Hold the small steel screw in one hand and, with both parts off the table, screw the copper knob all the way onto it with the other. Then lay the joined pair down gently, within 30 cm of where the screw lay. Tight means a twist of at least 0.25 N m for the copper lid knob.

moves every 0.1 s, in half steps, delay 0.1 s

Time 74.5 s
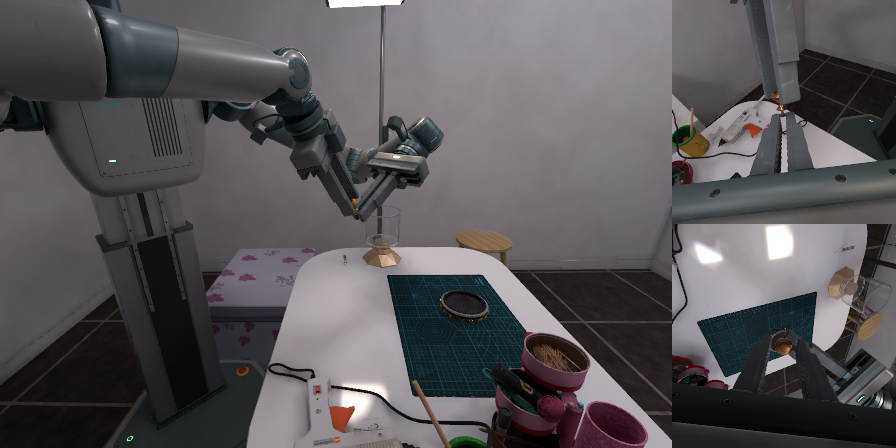C521 R508548400539585535512457590035e419486319 L511556402438553442432500574008e515549512

R496498500454400457500
R496498500471436473500
hold
hold
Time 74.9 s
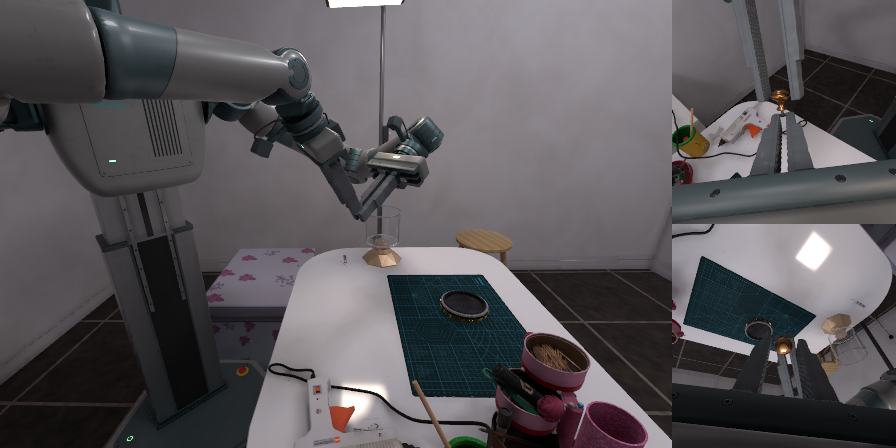C521 R508548400539585536456483588035e419486318 L510556402438553442432500574008e515549512

hold
hold
R496498502518540516465e502496502
R496498502537580532500
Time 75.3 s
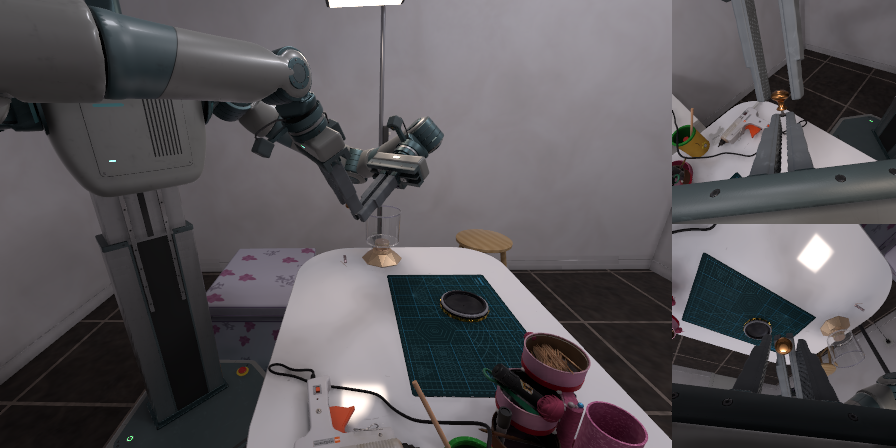C521 R508548400539585536455483588035e419486318 L511556402438553442432500574008e515549512

R496498502551612546500
R498498500555620550500
R498498500557622550500
R498498500557622550500e502498502
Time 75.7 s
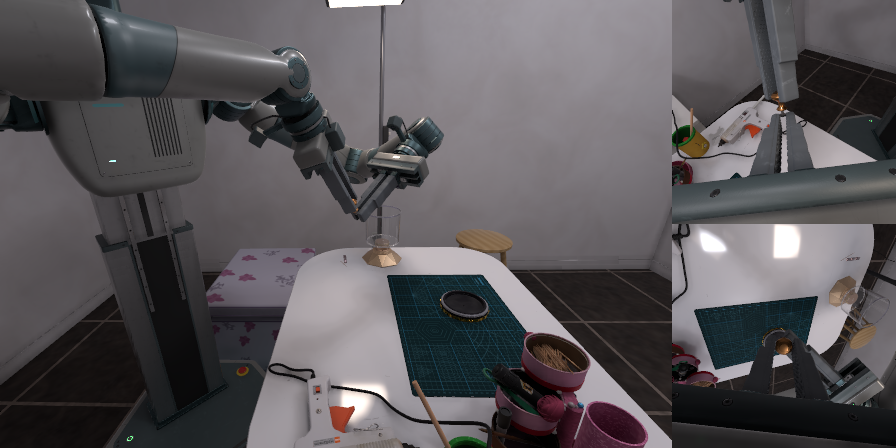C521 R508548400539585536519455587023e419486318 L510556402438553442432500574008e515549512

R496500500557622550500
R496500500557622550500
R496498500555622550500
R496498500555622552500
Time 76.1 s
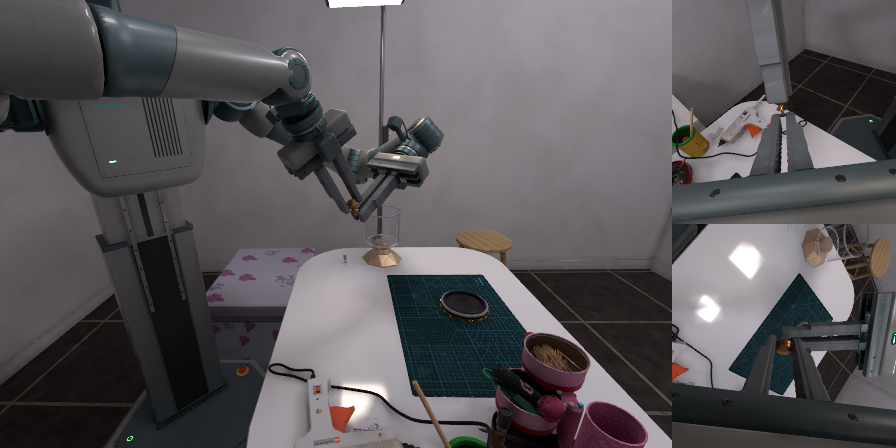C521 R508548400539585536579449534023e419486318 L510556402438553442432500574008e515549512

R496498500557622552500
R496500500557624552500
R496500500557624550500
R496500500557622550500
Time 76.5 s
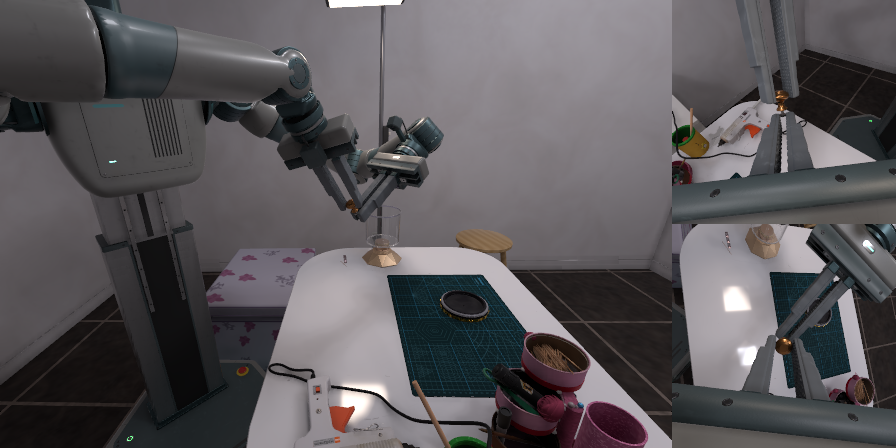C521 R508548400539585536588477458023e419486318 L510556402438553442432500574008e515549512

R496500502557622550500e502498502
R496500502557622552500
R496498502557622552500
R496498502557622552500
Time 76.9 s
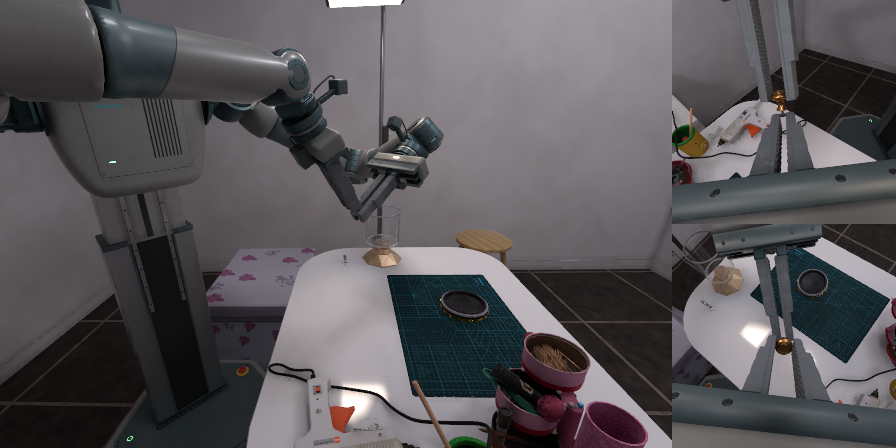C521 R508549400539585536538520410023e419486318 L510556402438553443432500574008e515549512

R496498502557622550500
R496498502557622550500
R496498502557622550500
R496498502557622550500
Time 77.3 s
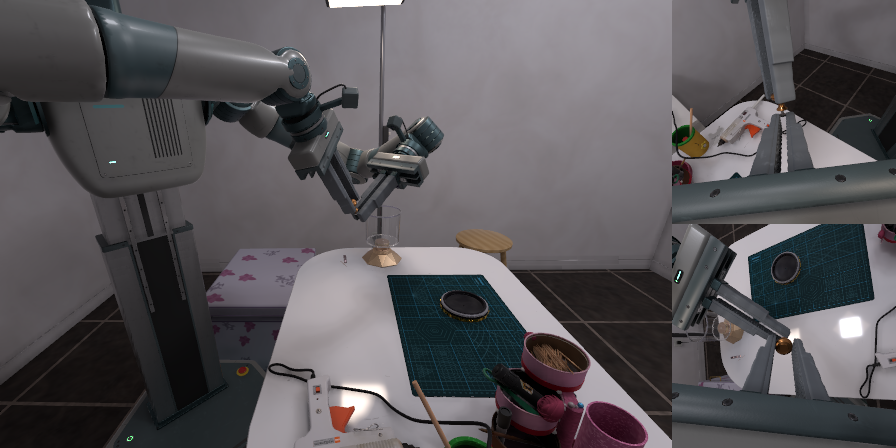C521 R508548400539585535464550421023e419486318 L510556402438553443432500574008e515549512

R496500502557622550500e504506502
R496500502557622550500
R496500502559622551500
R496500502555616548500e500504500
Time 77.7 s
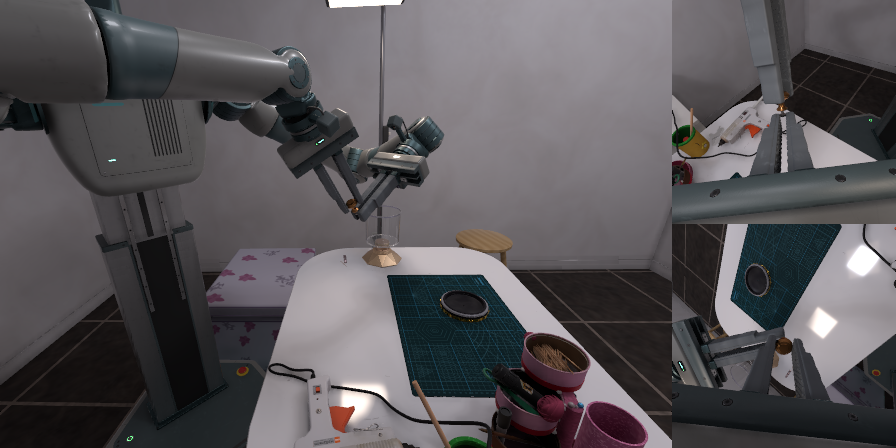C521 R508548400539585535413547484023e419486318 L511556402438553443432500574008e515549512

R496498502540584535500
hold
hold
hold
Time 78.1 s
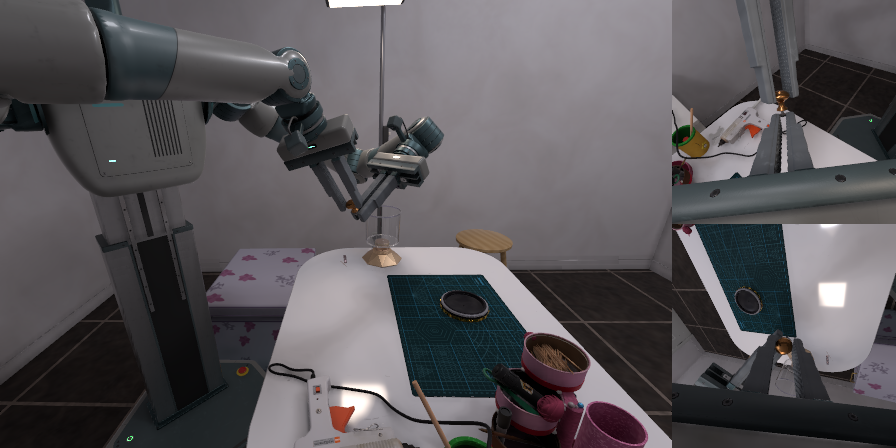C521 R508549400539585535410528533023e419487318 L511556402438553443432500574008e515549512

hold
R496498502482460484512
R496498502463422468500
R496498500449390454500
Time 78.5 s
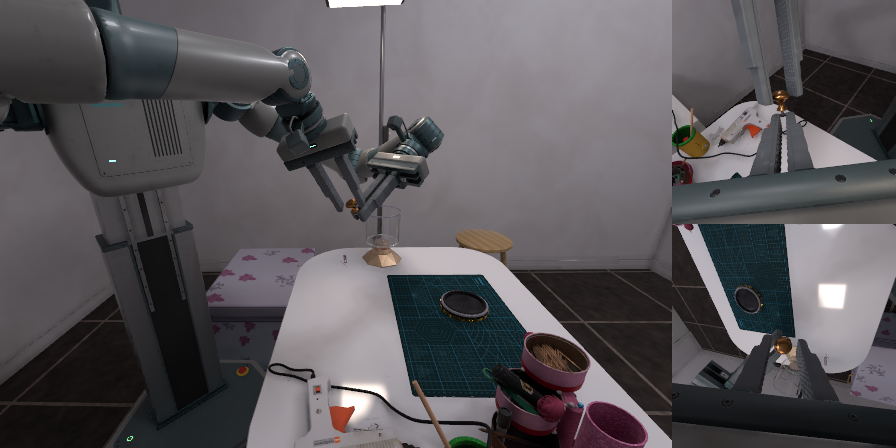C521 R508549400539585536408533523035e419486318 L511556402438553442432500574008e515549512

R498498500445380450500
R498498500443378450500
R498498500443378450500
R496498500443378450500
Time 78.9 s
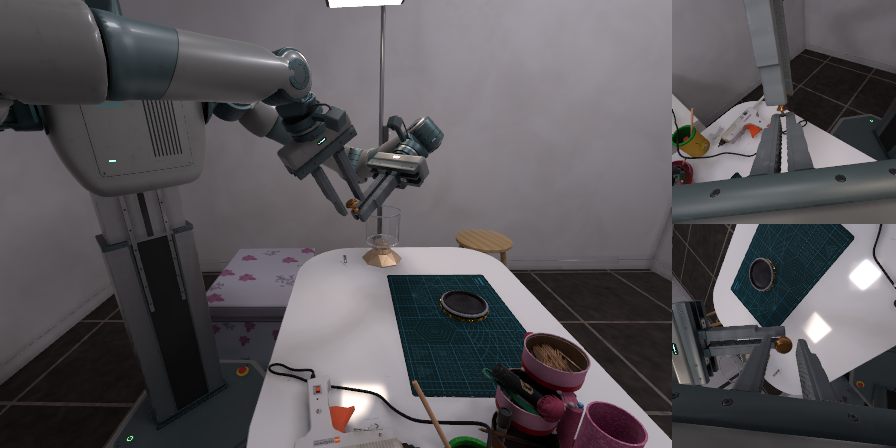C521 R508549400539585536431552451035e419487318 L511556402438553442432500573008e515549512

R496498500443378450500
R496498500443376450500e502498502
R496498500443376450500
R498498500443376450500
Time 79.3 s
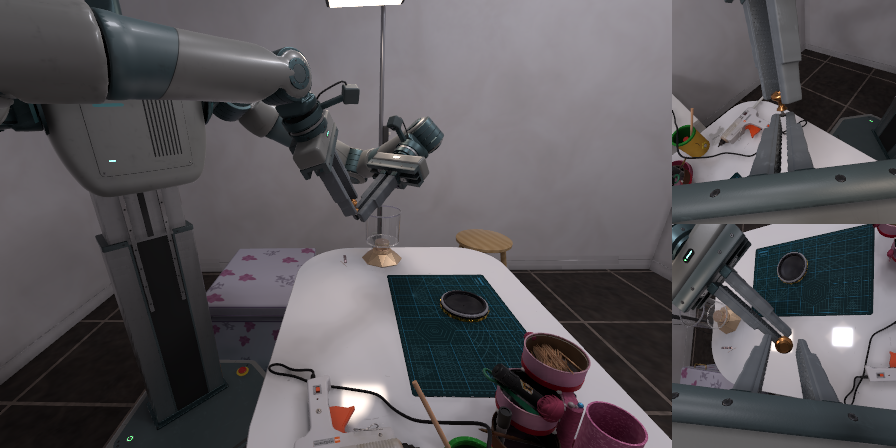C521 R508549400539585535498539408035e419487319 L510556402438553442432500574008e515549512

R498498500445378450500
R498498500445378448500
R496498500445378448500e500500500
R496498502443378448500
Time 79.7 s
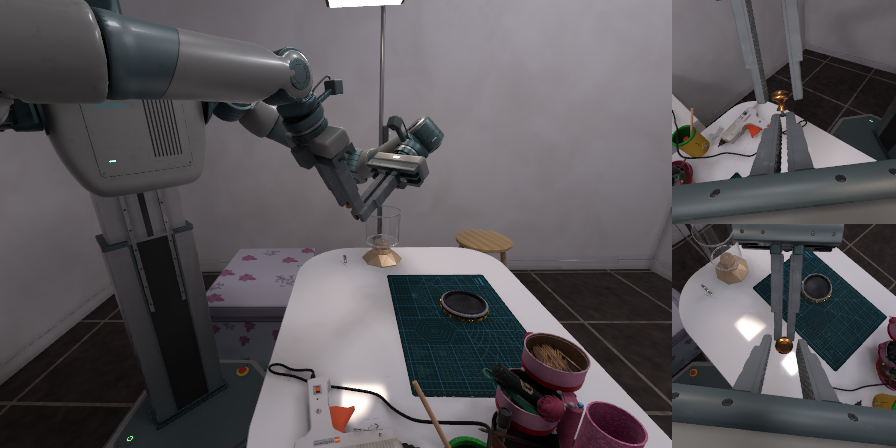C521 R508549400539585536567500426035e419487319 L511556402438553442432500574008e515549512

R496496502443378450500
R496496502443378450500
R496496500443378450500
R498498500443376450500
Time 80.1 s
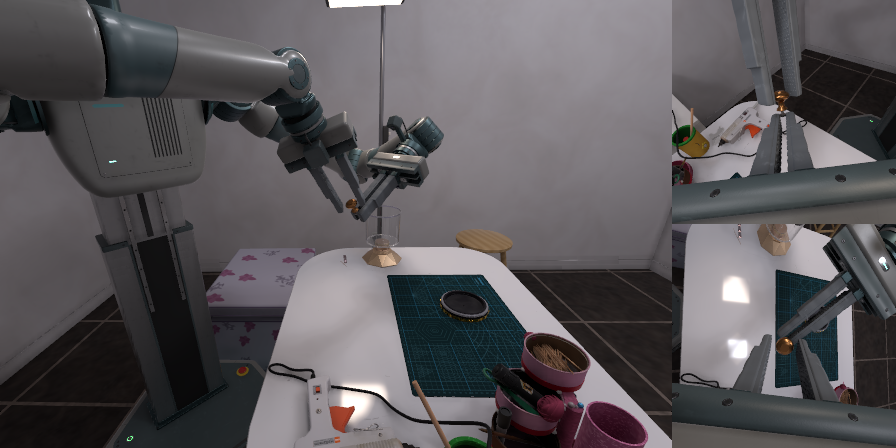C521 R508549400539585536592461492035e419486318 L510556402438553442432500574008e515549512

R498498500443376450500
R498498500443378450500
R496498502443378450500e502496502
R496498502443378450500
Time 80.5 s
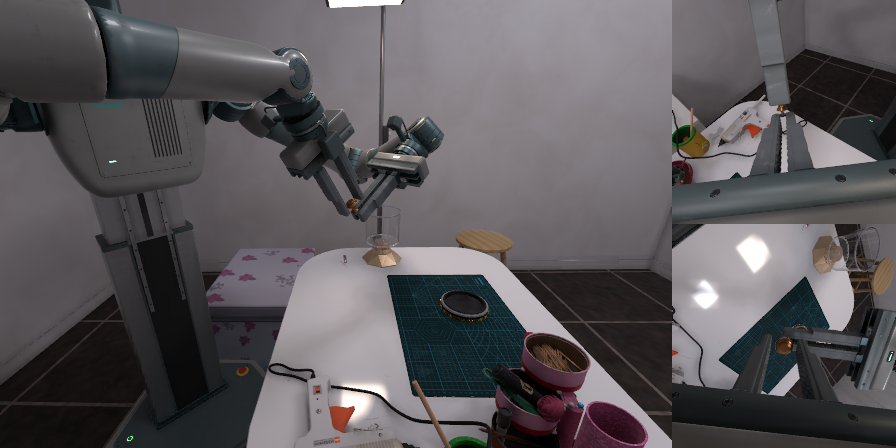C521 R508549400539585536556447564035e419486318 L511556402438553442432500574008e515549512

R496498500443378450500
R496498500443378450500
R496498500447384452500
R496498500462416466500
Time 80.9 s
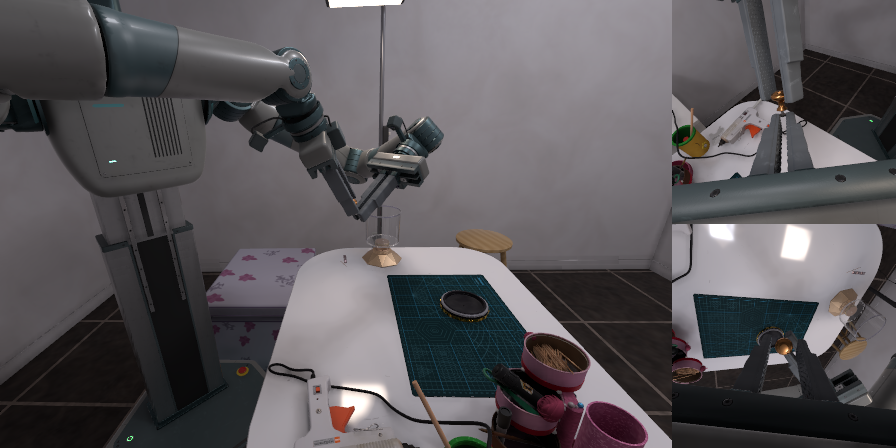C521 R508549400539585535484468594035e419486319 L510556402438553442432500574008e515549512

hold
R498498500493484493500
hold
hold
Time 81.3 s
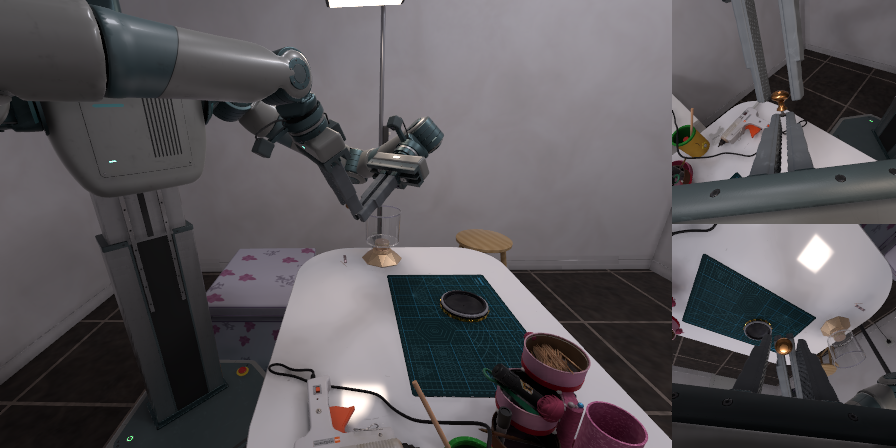C521 R508549400539585536455484588035e419486318 L510556402438553442432500574008e515549512

R496498502
hold
R496498502504508502465
R496498500518540516500
R496498500535578532500e502496502
R496498500550606544500
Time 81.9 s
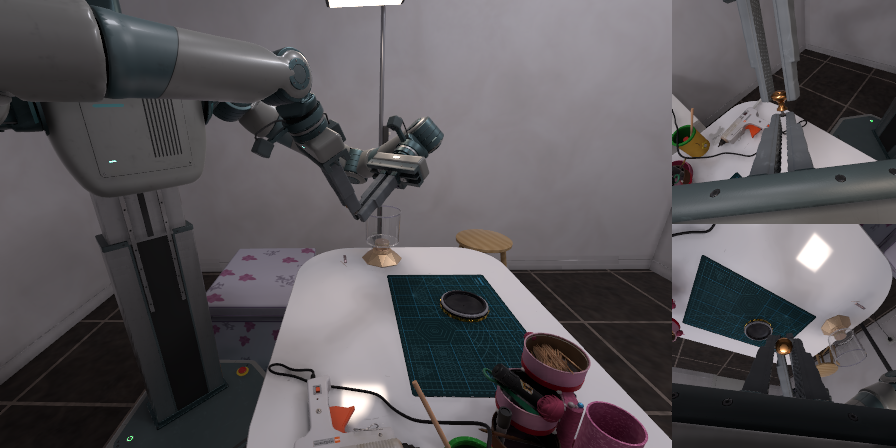C521 R508549400539585536460480590023e419486318 L510556402438553442432500574008e515549512

R498498500555618548500
R498498500557622550500
R496498500555622550500
R496498500555624550500
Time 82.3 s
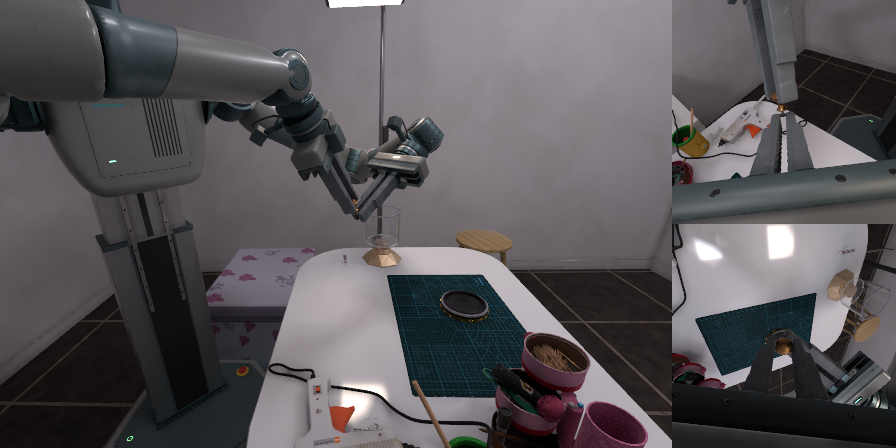C521 R508549400539585536528452583023e419486318 L510556402438553442432500574008e515549512

R496498500555624550500e502498502
R496498500557624552500
R496498500557622552500
R496498500557622550500
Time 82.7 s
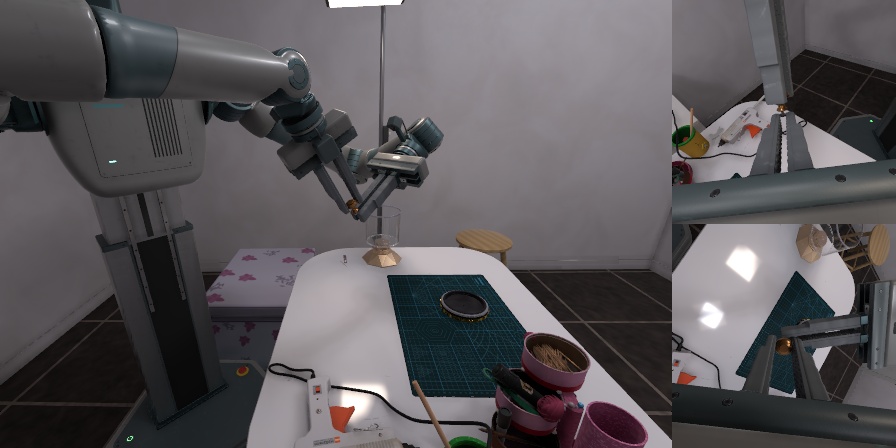C521 R508549400539585535584451524023e419486318 L510556402438553442432500574008e515549512

R496500500557622550500
R496500500557622550500e500500500
R494498499557622552500
R494498499557622552500
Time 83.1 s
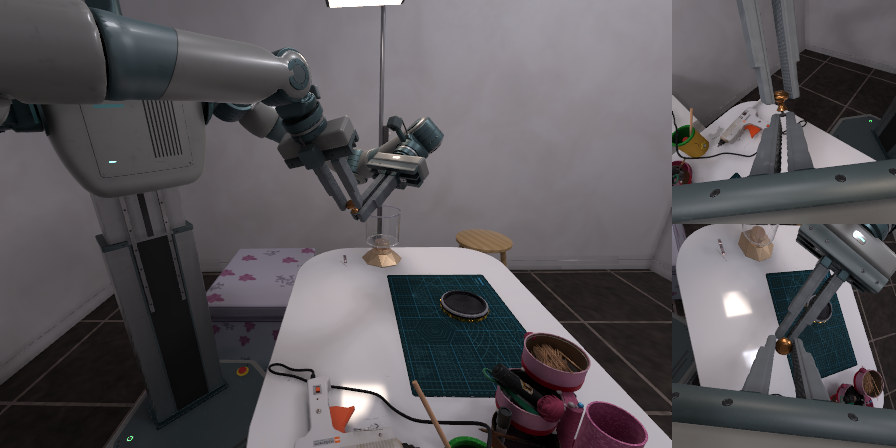C521 R508549400540585536584482450023e419487318 L510556402438553442432500574008e515549512

R494498501557622552500
R496498502557622552500
R496498502557622552500
R496498502557622550500
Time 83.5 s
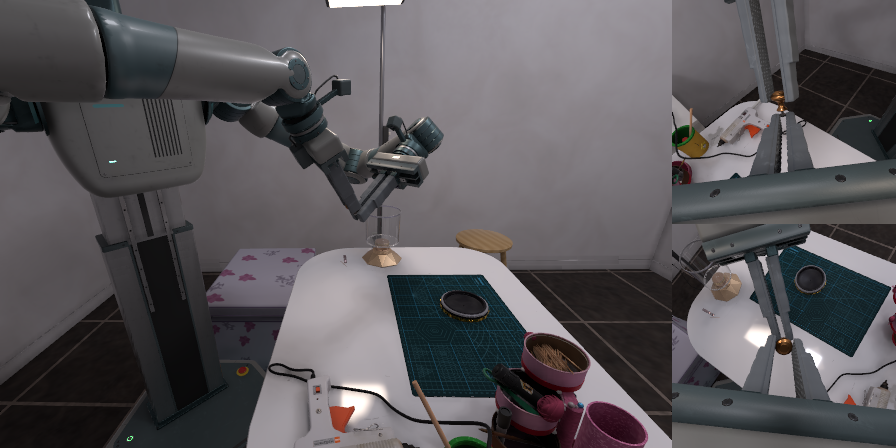C521 R508549400539585536530525408023e419486318 L510556402438553443432500574008e515549512

R494498501557622550500
R494498501557622550500e500502500
R494498501557622550500
R496498502557622552500
